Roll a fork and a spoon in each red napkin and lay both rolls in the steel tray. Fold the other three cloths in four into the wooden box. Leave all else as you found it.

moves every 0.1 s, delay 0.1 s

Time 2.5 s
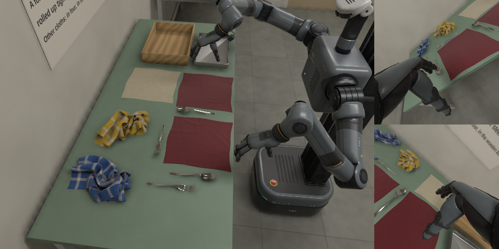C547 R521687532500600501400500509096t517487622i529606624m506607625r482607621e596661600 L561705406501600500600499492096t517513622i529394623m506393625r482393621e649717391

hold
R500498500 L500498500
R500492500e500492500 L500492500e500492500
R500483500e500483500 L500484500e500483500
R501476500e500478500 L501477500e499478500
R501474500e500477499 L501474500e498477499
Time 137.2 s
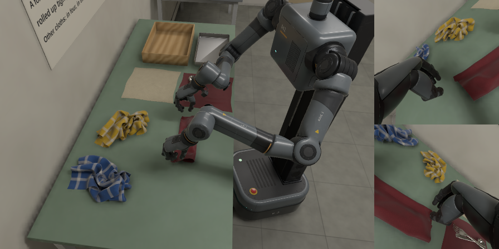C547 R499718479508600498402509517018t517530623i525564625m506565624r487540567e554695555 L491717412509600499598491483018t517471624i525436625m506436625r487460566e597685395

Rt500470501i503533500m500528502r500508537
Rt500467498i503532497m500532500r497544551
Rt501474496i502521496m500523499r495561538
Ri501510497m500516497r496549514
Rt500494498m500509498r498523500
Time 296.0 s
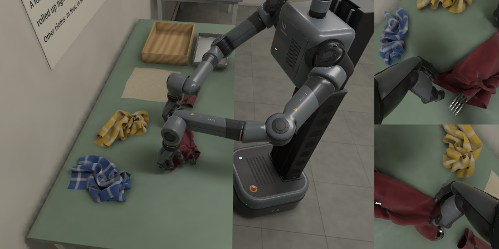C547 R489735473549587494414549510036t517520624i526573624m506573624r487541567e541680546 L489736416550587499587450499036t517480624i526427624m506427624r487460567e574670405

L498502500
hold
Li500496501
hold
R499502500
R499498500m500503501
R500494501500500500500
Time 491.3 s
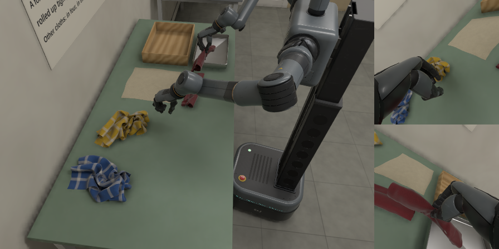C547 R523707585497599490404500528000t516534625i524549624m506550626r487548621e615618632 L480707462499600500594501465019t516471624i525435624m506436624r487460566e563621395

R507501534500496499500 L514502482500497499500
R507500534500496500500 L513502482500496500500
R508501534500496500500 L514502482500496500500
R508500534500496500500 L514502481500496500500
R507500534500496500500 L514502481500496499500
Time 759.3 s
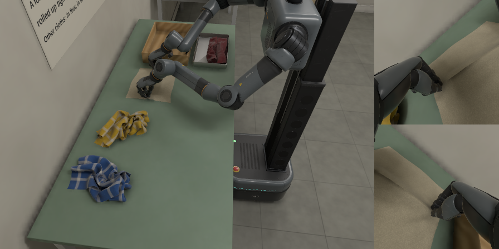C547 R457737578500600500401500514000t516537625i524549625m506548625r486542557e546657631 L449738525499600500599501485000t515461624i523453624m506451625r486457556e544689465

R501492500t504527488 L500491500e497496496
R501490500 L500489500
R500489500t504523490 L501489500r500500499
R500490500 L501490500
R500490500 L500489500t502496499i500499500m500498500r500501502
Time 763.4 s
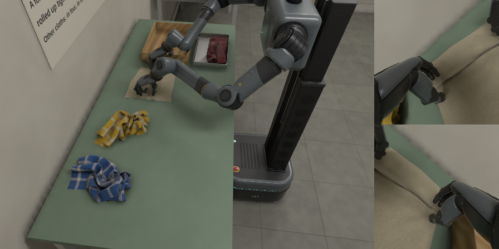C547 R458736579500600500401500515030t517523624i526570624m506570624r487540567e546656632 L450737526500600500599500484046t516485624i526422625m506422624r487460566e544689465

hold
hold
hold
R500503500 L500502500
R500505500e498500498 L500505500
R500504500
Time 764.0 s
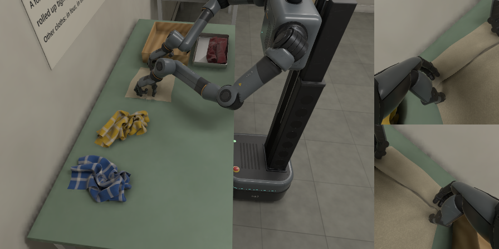C547 R458738578500600500401500515030t517524624i526570624m506570624r487540567e546657631 L449738526500600500599500484046t516485624i526422625m506422624r487460566e544689465

L500502500t501500500
hold
hold
Rt500505500i500496500m500496500 Lt501495500i500505500m500505500
L500502500
Rt500505500i500496500m500496500 Li500505500m500505500
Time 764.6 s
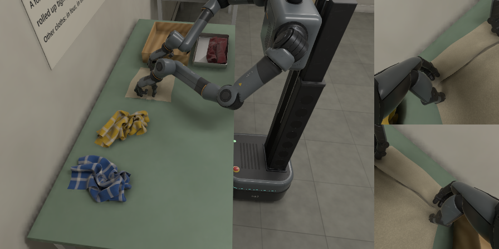C547 R458738578500600500401500515026t517525624i525568624m506568624r487540567e546657631 L450738526500600500599500484042t516483624i526425625m506424624r487460566e544689465

Rt500505500i500496500m500496500 Lt500496500i499505500m500505500
Rt500505500i500496500m500496500 Lt500496500i499505500m500505500
Rt500505500i500496500m500496500 Lt500496500i499506500m500505500
Rt500505500i500496500m500496500 Lt500495500i499506500m500505500
Rt500505500i500496500m500496500 Lt500495500i499506500m500505500
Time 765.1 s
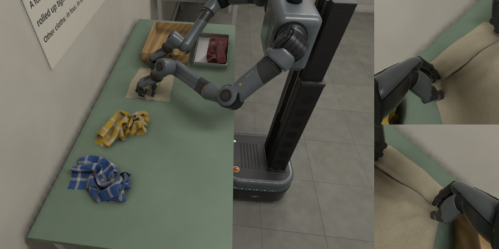C547 R458738578500600500401500515012t516533624i525561624m506561624r487540567e546657631 L450738526500600500599500484028t517478624i525434625m506433624r487460566e544689465

Rt500505500i500496500m500495500 Lt500495500i499506500m500505500
Rt500506500i500495500m500495500 Lt500495500i499506500m500505500
Rt500506500i500495500m500495500 Lt500495500i499506500m500505500
Rt500506500i500495500m500495500 Lt500494500i499507500m500505500
Rt501507499i499494500m500495500 Lt501494500i499507499m500505500
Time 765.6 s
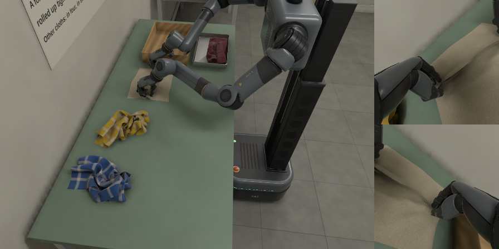C547 R458738578500600500401500515000t516538625i524555625m506554625r487540567e546657631 L450738526500600500599500484012t516471624i524443625m506441625r487460566e544689465

Ri499493499m500494500 Lt501494500i499507499m500505500
Rt501504498m500494499 Lt500494500i499507499m500505500
Rt501509497m500497498 Lt500493499m500506499
Rt502514496i499494498m500496497r500500497 Lt500497499m500507499
Rt502517495i499493497m500496497 Lt501495499i500501500m500503499
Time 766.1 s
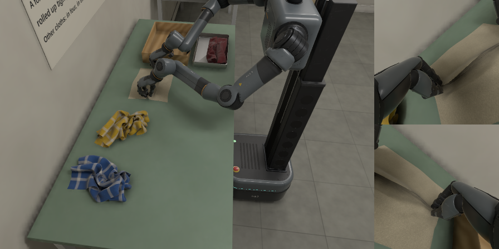C547 R458737578500600500401500515000t516538625i524552625m506551625r487540566e546657631 L450738526499600500599501484005t516469625i524450625m506445626r487460566e544689465

Rr500500497 Lt501490498i500503499m500503498
Rr500500497 Lt502486496i500505498m500505497r500500498
Rr500500497 Lt502485496i500506498m500506497r500500497
Rr500500497 Lr500500497
Rr500500497 Lr500500497
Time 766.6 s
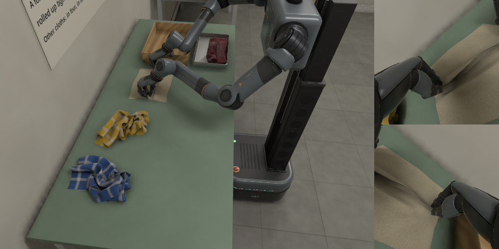C547 R458738578500600500401500515000t516539625i524553625m506552625r487540561e546657631 L450738526499600500599501484001t516466624i524451624m506446625r487460564e544689465

Lr500500497
Rr500501498 Lr500500497
Rr500501498 Lr500500497
Lr500499497
Rr500501499
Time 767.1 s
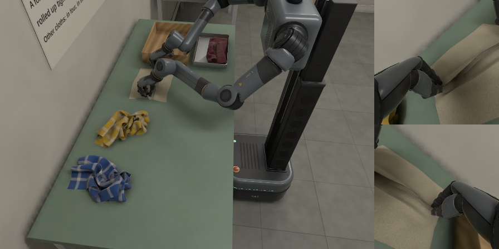C547 R458738578500600500401500515000t516539625i524553625m506552625r487541557e546657631 L450738526499600500599501484001t516466624i524451625m506446625r487460559e544689465

hold
Rr500501499 Lr500499499
hold
Lr500499499
Lr500499499
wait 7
R500501501t502518495i499490497m500493497 L500502499t502484495i499507497m500507496
R500500501t502518494 L500500499t502483495
R499497501 L500497499m500507497
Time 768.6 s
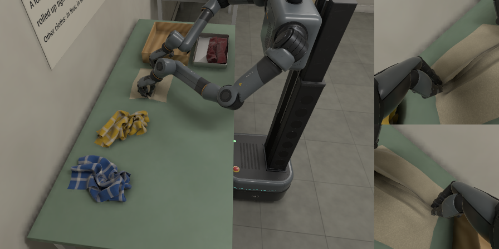C547 R458737578500600500401500515000t516540625i524553626m506552625r486542556e546657631 L450738526499600500599501484000t516465624i524450625m506447624r486457556e544689465

R500495500t502519493i499490496m500492496 L500494500
R500493500 L500493500
R500492500 L500492500
R500492500i499489496 L500492500
R500492500 L500492500
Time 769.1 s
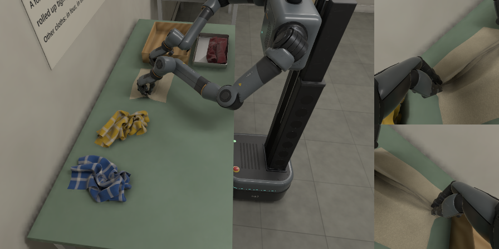C547 R458734579500600500401500515000t516540625i524554626m506552625r486542556e546655632 L450734526500600500599500484000t516464624i524449625m506447625r486457556e544689465

R500492500 L500493500
R500493500 L500493500
R500493500 L500492499
R500493500 L500492499
R500493500 L500493500
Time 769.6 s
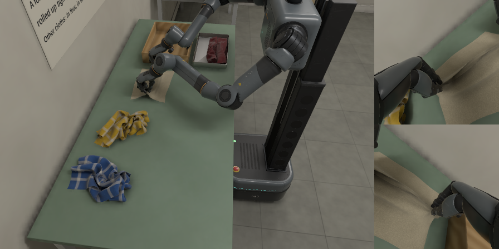C547 R458730579500600500401500515000t516540625i524553626m506552625r486542556e547653633 L450730526500600500599500484000t516464624i524449625m506447625r486457556e543688464

R500493500 L500493501
R500494500 L500494500
R500496500 L500495500
hold
R500499500
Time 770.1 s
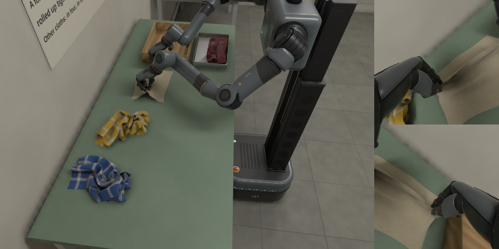C547 R458728579500600500401500515000t516540625i524553626m506552625r486542556e547652634 L449727526500600500599500484000t516464624i524449625m506447625r486457556e543687464

hold
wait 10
R500497500500500501500 L500497500500500501500
R500494500501500503500 L500494500500500502500e500498495
R500491500501500504500 L501491499501500504500
R501489500501500505500 L501488499501500505500
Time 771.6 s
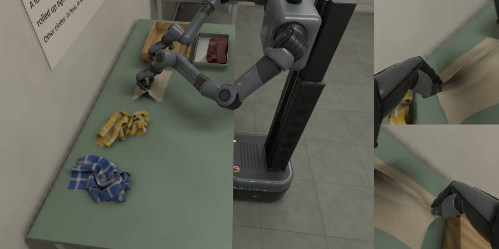C547 R458725579497600501401497515000t516540625i524553626m506552625r486542556e547652635 L449725526496600500599504484000t516464624i524449625m506447625r486457556e543687462

R500487500501500506500e503494505 L500487499501500505500
R500487500501500506500 L500487500501500506500
R500487501501500505500 L500488500501500506500
R500488501500500505500 L500488499501500506500
R499488501501500506500 L499488499501500506500
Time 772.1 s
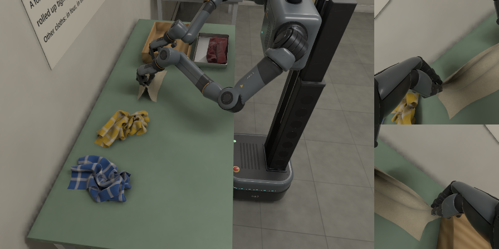C547 R457718579486599502402486515000t516540625i524553626m506552625r486542556e549650637 L449718526485599502598515485000t516464624i524449625m506447625r486457556e545688459

R499488500501500507500 L498489499501500506500
R498489500501500508500 L497489500501500507500
R496489501501500508500 L497489500501500508500
R496489501502500508500 L497489500501500509500
R496489501502500509500 L496489500502500509500
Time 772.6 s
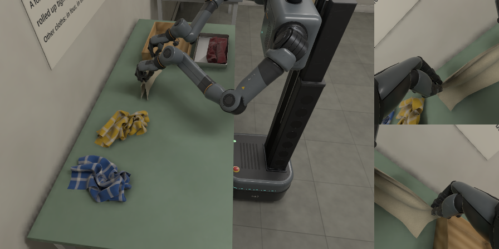C547 R455712579472596504405472515000t516540625i524553626m506552625r486542556e551650639 L447712526472596504595528485000t516464624i524449625m506447625r486457556e547689458

R496489501501500509500 L496490499502500509500
R497490501501500509500 L496490499501500509500
R497492501501500507500 L497491500501500507500
R498494501501500505500 L498494500501500505500
R499496500
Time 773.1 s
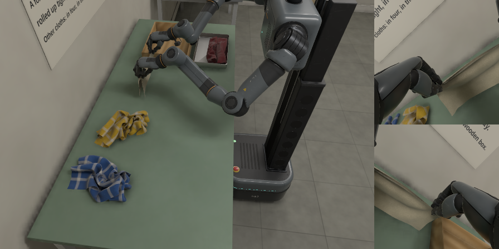C547 R453707579459591506410458514000t516540625i524553626m506552625r486542556e552652640 L445707526459591507590542486000t516464624i524449625m506447625r486457556e549691457

R500499500e499497500
hold
hold
hold
hold
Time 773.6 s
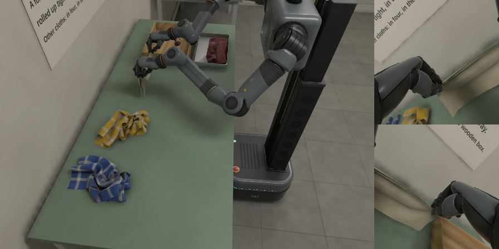C547 R453707579458591506410458514000t516540625i524553626m506552625r486542556e552651640 L444707526459591507590542486000t516464624i524449625m506447625r486457556e549691457

L500499500
hold
hold
hold
hold
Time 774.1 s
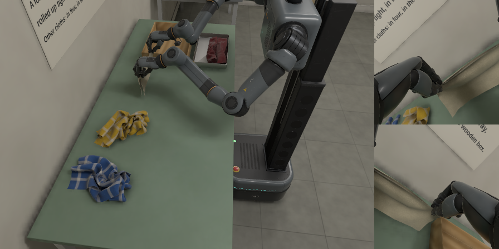C547 R453707579459591506410458514000t516540625i524553626m506552625r486542556e552651640 L444707526459591507590542486000t516464624i524449625m506447625r486457556e549691457

hold
R504503499500500501500 L504504499500500501500
R508507498500500502500 L509508497500499502500e508504494
R512512497501499503500 L514512496500499503500
R516515496501498504500 L518515495500499504500
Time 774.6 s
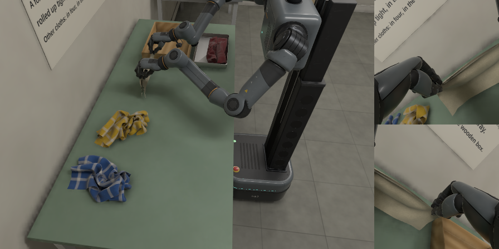C547 R456709579456590507411456513000t516540625i524553626m506552625r486542556e554653640 L448710525456590506589544487000t516464624i524449625m506447625r486457556e552693455

R519516496500499504500 L520517496501499504500
R519516497500500503500 L520517497501499503500
R519516498501500503500e506508502 L520517498500500503500
R520516498501500504500 L519516498500500504500
R520516498501500504500 L520516497500500504500
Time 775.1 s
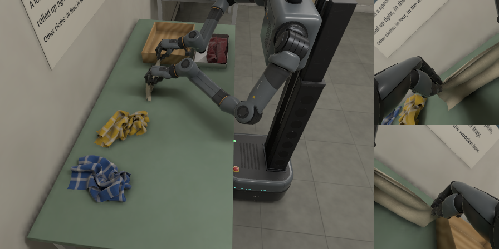C547 R466718577450586507415449512000t516540625i524553626m506552625r486542556e558659642 L458718524450586507585551488000t516464624i524449625m506447625r486457556e564699452

R520516498500500503500 L521516498501500503500
R521516498500500503500 L520516498501500503500e520506494
R521516498501500504500 L520516498500500504500e520505494
R521515498501500504500 L521516498500500504500e521505495
R521514499500500503500 L521515498501500503500
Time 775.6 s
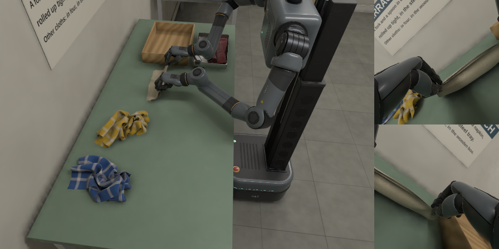C547 R476725576445583508418444511000t516540625i524553626m506552625r486542556e562664643 L468726523445583507582556489000t516464624i524449625m506447625r486457556e573702450

R521514499500500503500 L521514498501500503500
R521514499501500503500e506508500 L522514498500500503500
R522514498501500503500e505507499 L522514498500500503500
R521512498 L521513497
R517509498500500502500 L517510498500500501500
